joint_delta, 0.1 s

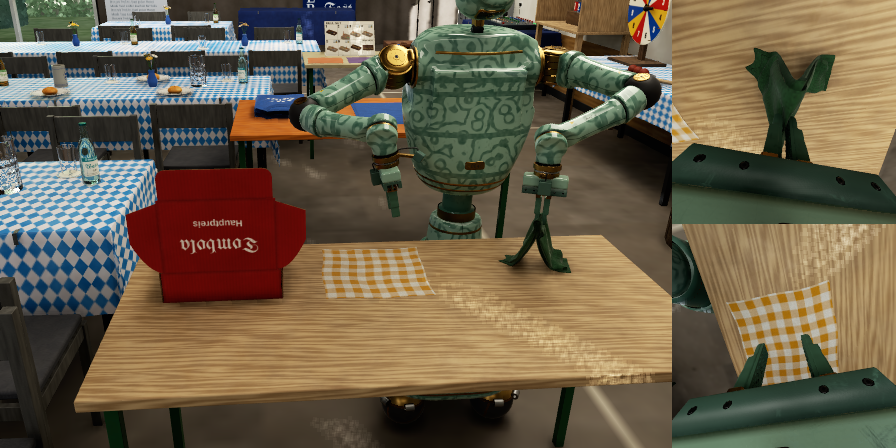R joints 48 63 -52 115 110 -104 -13, 401 -290 969, 0 18 -98, 100 0 0, 48. L joints 93 28 -112 108 98 -78 81, 424 102 934, 9 -2 -100, 41 91 1, 7. Torso joints 392. Base. Camera 1887 -574 1582, -91 8 -40, 9 100 0

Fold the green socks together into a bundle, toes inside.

R500500500499500500499500 L546544491601417486682499 B500500500
